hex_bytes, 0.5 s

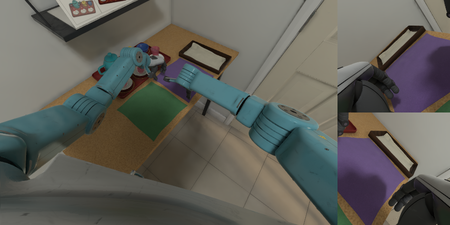R 109 540 446, 1 100 0, 54 0 84, 39, tips 15 19 124, 21 74 125, 4 74 125. L -48 541 570, 8 99 11, -61 14 -78, 39, tips 15 -20 124, 21 -74 125, 4 -74 125. Base. Head 15 58. Camera 608, 0 85 53, 100 0 0

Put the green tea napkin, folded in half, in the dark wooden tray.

8AA60684880080080095D8008008008008008008008008007919F280679380281A9618008008008008008008008008007FB802800800800
